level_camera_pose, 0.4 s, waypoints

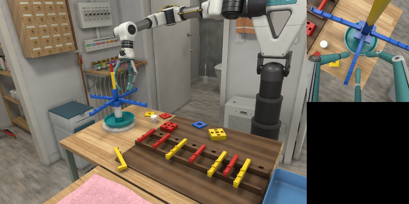R -164 331 1019, -11 95 -29, -78 10 61, 50, tips 0 -31 199, 27 15 200, -27 16 199. Base. Camera 1339, -3 38 93, 100 7 0
R459583505489595471422510561050t500500500i500500500m500500500 B500500500

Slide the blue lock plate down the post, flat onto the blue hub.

R460579504487596474427509568049t500501500i499500500
